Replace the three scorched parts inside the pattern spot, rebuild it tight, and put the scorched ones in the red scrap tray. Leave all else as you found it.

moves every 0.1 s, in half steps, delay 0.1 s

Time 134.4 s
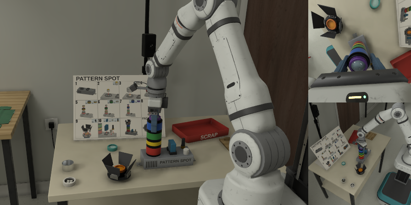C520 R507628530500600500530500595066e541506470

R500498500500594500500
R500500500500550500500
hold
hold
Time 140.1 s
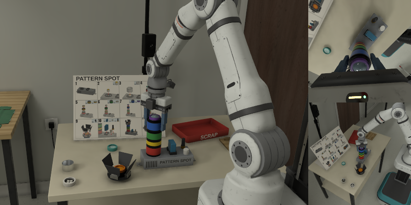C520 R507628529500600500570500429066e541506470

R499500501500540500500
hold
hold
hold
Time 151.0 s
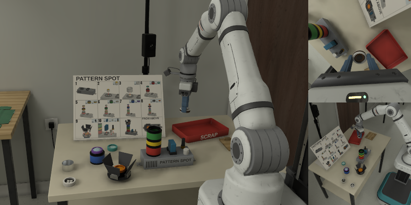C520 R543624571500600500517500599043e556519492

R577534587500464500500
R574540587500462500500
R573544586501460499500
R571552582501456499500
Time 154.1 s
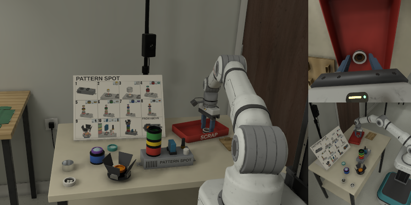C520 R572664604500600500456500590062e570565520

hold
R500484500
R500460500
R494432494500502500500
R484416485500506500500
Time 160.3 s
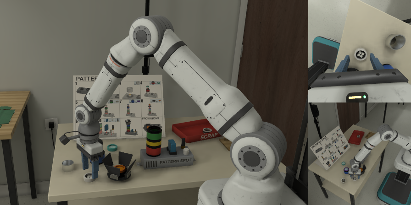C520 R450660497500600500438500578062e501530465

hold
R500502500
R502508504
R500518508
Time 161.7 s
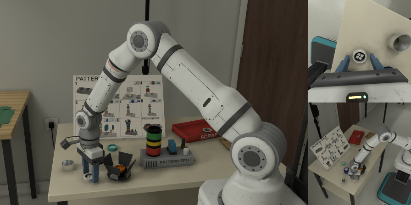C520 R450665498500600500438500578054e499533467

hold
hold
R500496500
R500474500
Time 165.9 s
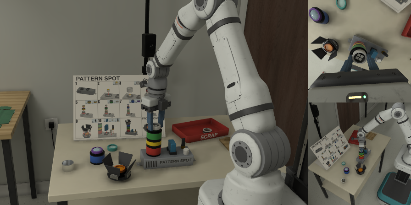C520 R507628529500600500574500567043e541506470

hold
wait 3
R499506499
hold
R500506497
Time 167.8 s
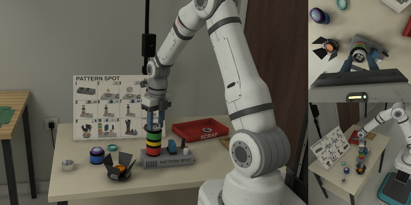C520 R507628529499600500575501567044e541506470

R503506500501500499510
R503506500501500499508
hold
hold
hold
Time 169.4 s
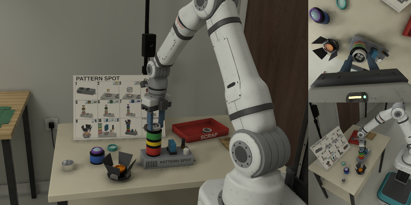C520 R507628529500600499575501566044e541506470

R503506500
R506506500501498499500
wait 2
R504506501501500499510
R503506500501500499508
hold
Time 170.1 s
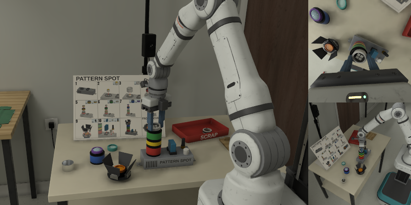C520 R507628529499600500574501567044e542506470

hold
hold
R499506499
R497506500
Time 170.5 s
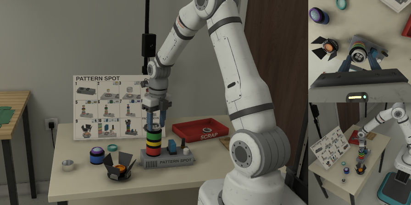C520 R508628529500600500574500567052e542506470

R496506499
hold
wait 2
R497506500500500500489
hold
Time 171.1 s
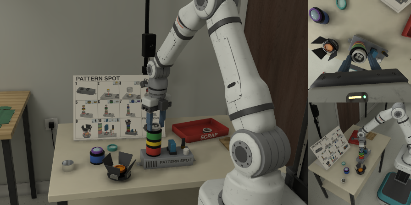C520 R508628529500600500574500567052e541506470

hold
hold
hold
hold
R503506500
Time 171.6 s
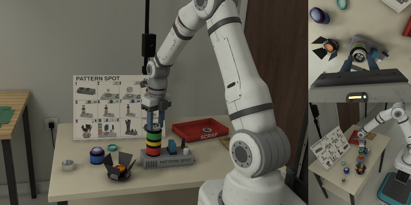C520 R507628529500600500574500567044e541506470

R504506498
hold
R504506498
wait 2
R504506498500500497510
R504506498500500497508
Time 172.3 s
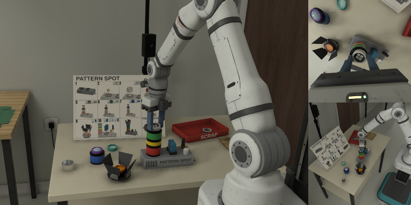C520 R507628529499600500575501567044e542506470

hold
hold
hold
hold
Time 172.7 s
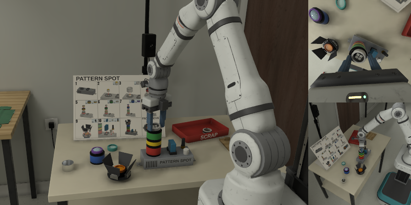C520 R508628529500600500575500567052e542506470

hold
R497506500
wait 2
R497502500
R497498500
R494498503
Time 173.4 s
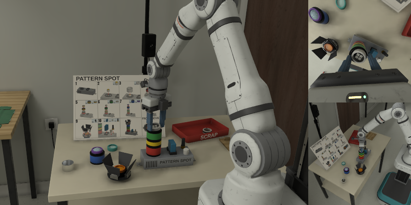C520 R508628529500600500575500567052e541506470

R493498504
hold
hold
R500500500
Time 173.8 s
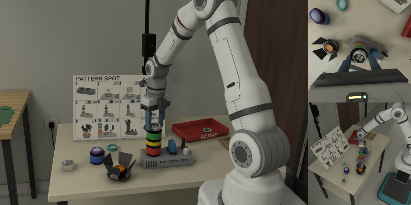C520 R507628529500600500574500567052e541506470

hold
R500500500500500500490
R500500500
hold
hold
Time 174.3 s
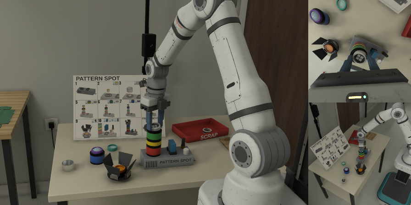C520 R507628529500600500574500567044e541506470

hold
R500496500
R500494500
hold
R500498500
hold
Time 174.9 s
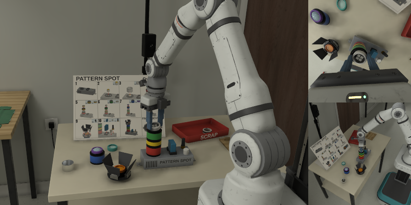C520 R507627529500600500574500567044e541506470

hold
R498498496
R496500493
R496502493
R497504497
R500504500
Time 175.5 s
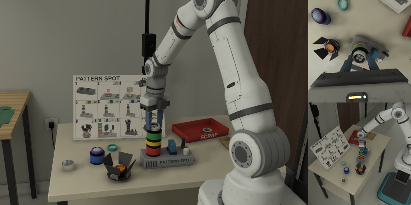C520 R506628528500600500575500567044e541506469

hold
R500500500
hold
R500500500500500500508
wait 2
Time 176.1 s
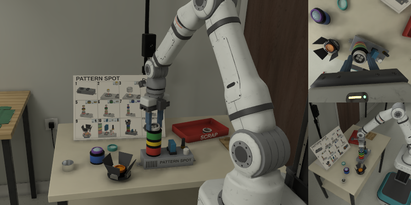C520 R506628528500600500575500567045e541506470

hold
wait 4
R500498500500500500516
hold
R500500500
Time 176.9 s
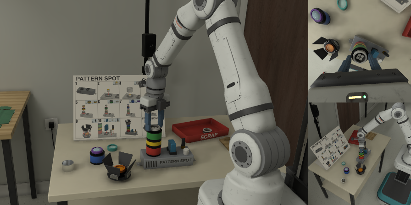C520 R506628528500600500575500567057e541506470

hold
hold
hold
R500510500
R500532500
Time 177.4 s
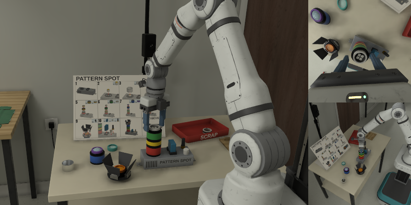C520 R506628529500600500575500567068e541506470

R501552501
R501562501500498500500
R501556501
R501546501
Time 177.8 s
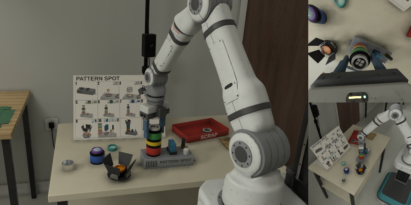C520 R506638529500600500574500567068e537511476

R500528500
R500512500
hold
hold
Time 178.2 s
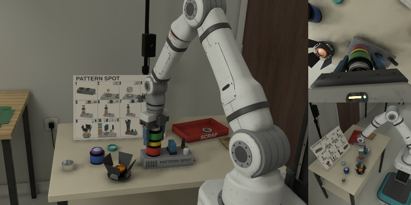C520 R506644529500600500574500567068e536513478

R500500500500500500460
R500500500500500500460
R500500500500500500460
R500500500500500500460
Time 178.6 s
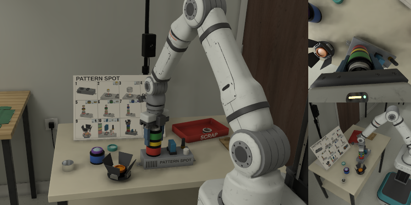C520 R506644529500600500574500567059e536513478

R500500500500498500490
R500500500500490500490
R500500500500480500490
R500500500500472500500
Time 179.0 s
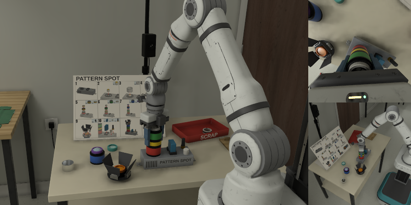C520 R506644529500600500570500572059e536513478

R500500500500464500500
R500500500500454500500
R500500500500442500500
R500500500500422500500
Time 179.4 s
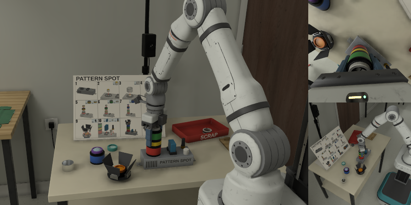C520 R506644529500600500544500590059e536513478

R500498500500402500500
R500498500500392500500
R501498501500390500500
R501498501500390500500
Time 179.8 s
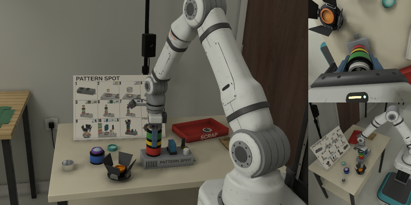C520 R506643529500600500474500597059e536513478

R500498503500390500500
R500500503501390501500
R500500503501390501500
R500500503500390500500
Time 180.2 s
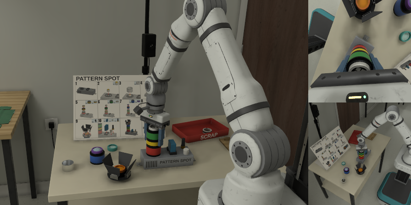C520 R506643529500600499414500550059e536513478

R500500503501390501500
R500500503501390501500
R500500503501390501500
R500500503501390501500
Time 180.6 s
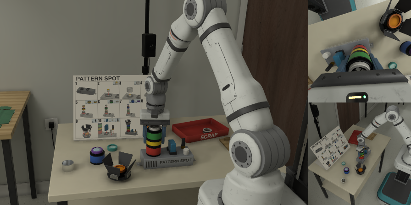C520 R507643529500600499403500475059e536513478

R500500503501390501500
R497500503501390501500
R497500503501390501500
R497500503501390501500
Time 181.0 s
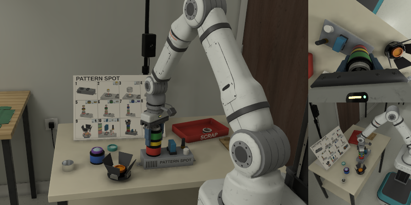C520 R507643529500600499448500414059e536513478

R497500503501390501500
R499500501501390501500
R499500501501390501500
R499498501501392501500
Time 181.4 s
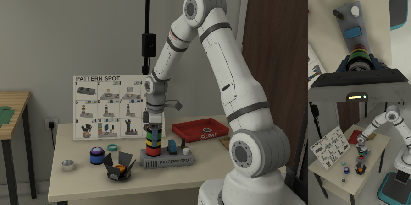C520 R507643529501600500523499403059e536513478

R499498501501392501500
R499498501501390501500
R499498501501390501500
R499498501501390501500
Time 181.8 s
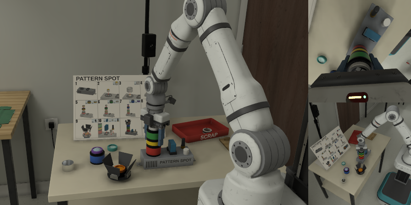C520 R507643529501600500585499447059e536513478

R499498501501390501500
R499498501501390501500
R499498501501398501500
R500500500500434500500
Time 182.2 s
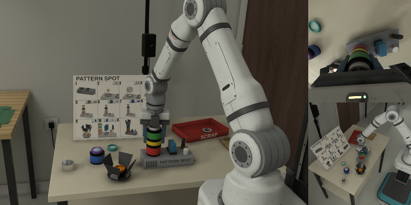C520 R506643529500600500598500520059e536513478

R500500500500472500500
hold
hold
R500500500499500501510
R500500500499500501508
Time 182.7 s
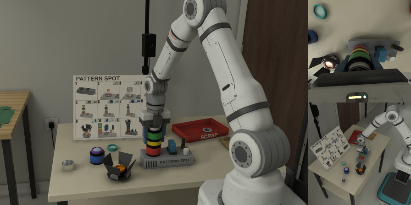C520 R506643529500600500595500532059e536513478

hold
hold
R500500500500508500500
R500500500500546500500
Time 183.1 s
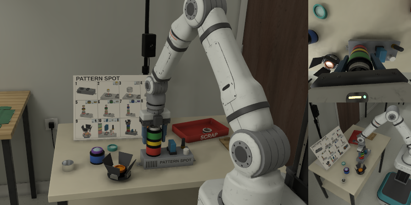C520 R506643529500600500595500530067e536513478

R500500500500590500500
R500498500500614500500
R500498500500618500500
R500500500500618500500
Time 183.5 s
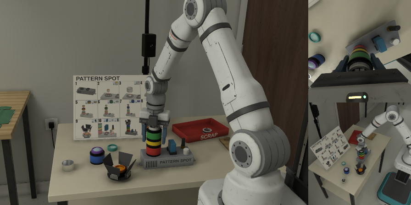C520 R506643529500600500592500461067e536513478

R500500500500618500500
R500500500499618501500
R499500499499618501500
R500500500500618500500
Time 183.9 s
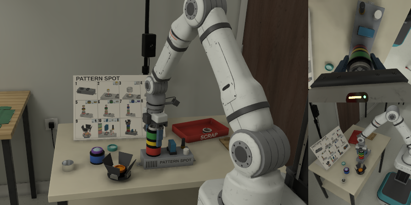C520 R506643529499600500532500405067e536513478

R500500500499618499500
R500500500499618501500
R500500500499618501500
R501500499500618500500
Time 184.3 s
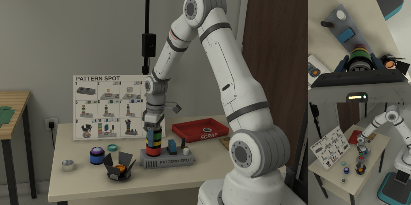C520 R506643529499600500451500413067e536513478

R500498500499618499500
R500500500500618500500
R500500500500620500500
R500500500499620501500
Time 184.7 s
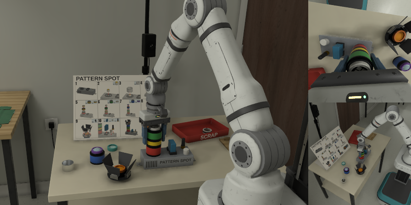C520 R506643529500600500402500478067e536513478

R500498500499618501500
R500500500500618500500
R500500500500618500500
R500500500500618500500
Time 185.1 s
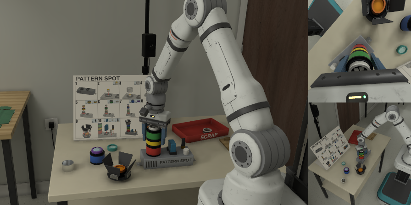C520 R506643529500600500418500558067e536513478

R500500500499618501500
R500500500499618501500
R500500500500618500500
R500500500500618500500
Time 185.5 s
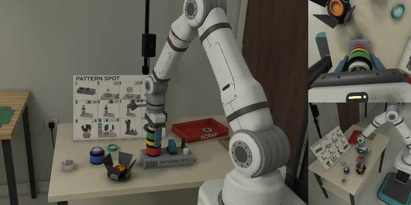C520 R506643529500600500488500599067e536513478

R500498500500618500500
R500498500499618501500
R500500500500612500500
R500500500500572500500
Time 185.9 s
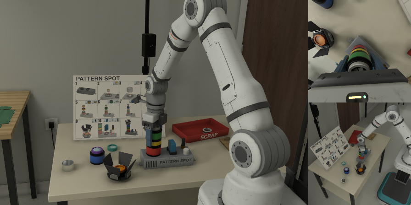C520 R506643529500600500565500576067e536513478

R500500500500528500500
hold
R500500500500500500500
hold
R500500500500500500460
R500500500500500500460
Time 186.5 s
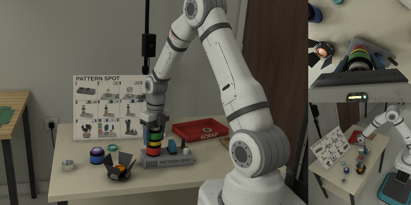C520 R506643529500600500574500567067e536513478

R500500500500500500460
R500500500500500500460
R500500500500500500490
R500500500500500500490
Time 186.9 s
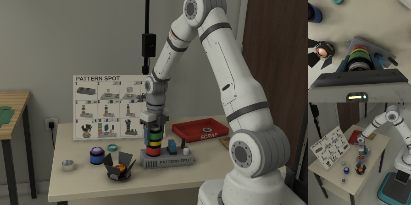C520 R506643529500600500574500567059e536513478

R500500500500492500490
R500500500500454500500
R501500499500410500500
R501500499500386500500
R501500501501382499500
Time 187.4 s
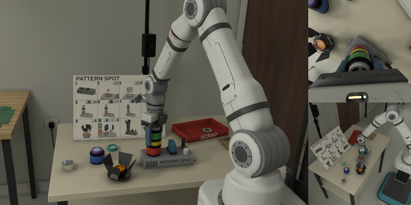C520 R506643529500600500540500591059e536513478

R501500501501382499500
R501500501501382499500
R501500501501382499500
R501500501503382500500
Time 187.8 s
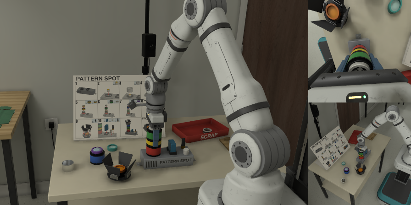C520 R506643529500600499459501591059e536513478

R500500503503382500500
R500500503503382500500
R500500503503380500500
R500500503503380500500
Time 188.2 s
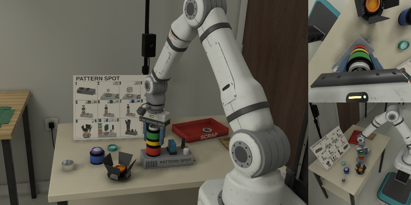C520 R506643528500600499405500531059e536513478

R499500504501382501500
R499500504501382501500
R499500504501382501500
R499500504501382501500
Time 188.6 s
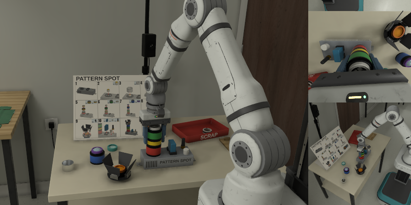C520 R507643528501600499413500450059e536513478

R497500503501382501500
R497500503501382501500
R497500503501380501500
R496500502500380503500
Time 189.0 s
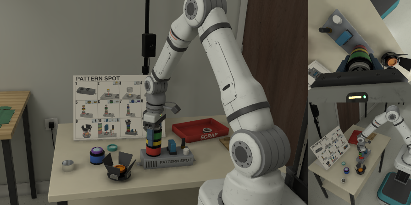C520 R507643529501600500479500402059e536513478

R496500502500382503500
R496500502500382503500
R497500500500382503500
R497500500500382503500
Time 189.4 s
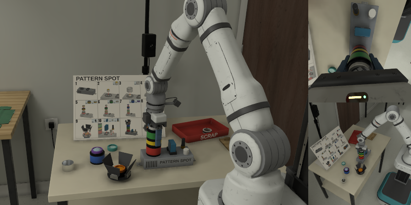C520 R507643529501600500559500419059e536513477

R497500500500382500500
R497500500500382500500
R499500499499380501500
R499500499500388500500
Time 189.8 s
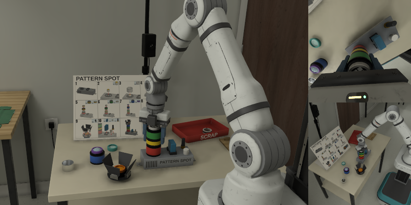C520 R506643529500600500599500489059e536513477

R499500499500428500500
hold
R500500500500496500500
hold
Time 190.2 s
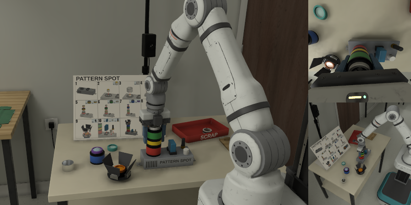C520 R506643529500600500595500531059e536512477

R500500500500500500510
R500500500500500500507
hold
hold
R500500500500508500500
